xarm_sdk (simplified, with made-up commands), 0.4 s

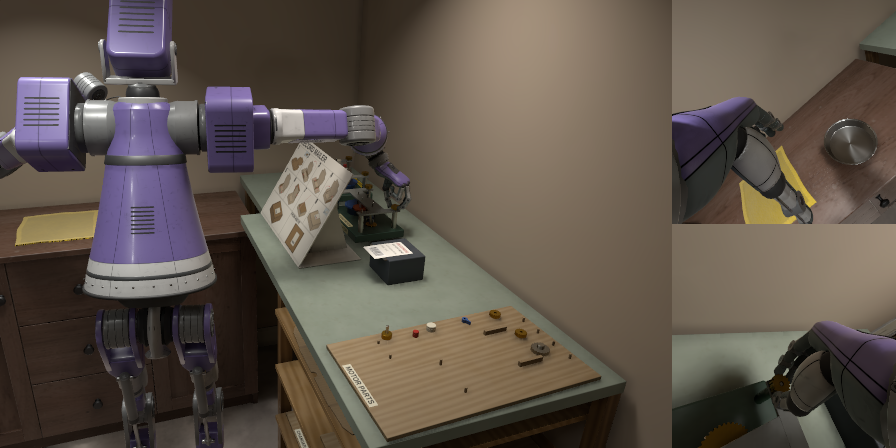R 294 -686 109, 1 0 -100, -58 -82 -1, 18, tips 13 31 124, 24 64 125, 6 63 125, -10 41 57. L 496 175 245, 0 0 -100, -100 0 0, 96, tips 15 12 123, 21 -106 124, 4 -106 125, -13 -107 122. Base. Camera -1251 -187 725, 90 -18 -39, -18 -98 4
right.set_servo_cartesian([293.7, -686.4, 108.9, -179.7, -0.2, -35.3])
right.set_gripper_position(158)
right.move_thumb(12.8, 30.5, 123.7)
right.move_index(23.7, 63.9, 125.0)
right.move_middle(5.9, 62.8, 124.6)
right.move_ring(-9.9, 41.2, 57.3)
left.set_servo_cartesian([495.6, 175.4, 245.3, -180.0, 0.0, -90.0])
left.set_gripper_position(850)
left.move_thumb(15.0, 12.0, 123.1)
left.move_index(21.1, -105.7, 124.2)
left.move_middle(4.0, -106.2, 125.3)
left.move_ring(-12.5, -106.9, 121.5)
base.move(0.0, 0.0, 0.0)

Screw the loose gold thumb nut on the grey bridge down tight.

right.set_servo_cartesian([294.2, -686.9, 109.4, -180.1, 0.3, -59.5])
right.set_gripper_position(141)
right.move_thumb(13.2, 30.3, 123.7)
right.move_middle(5.9, 63.2, 124.7)
right.move_ring(-9.9, 41.2, 57.8)
left.set_servo_cartesian([495.6, 175.1, 245.3, -180.0, 0.0, -90.0])
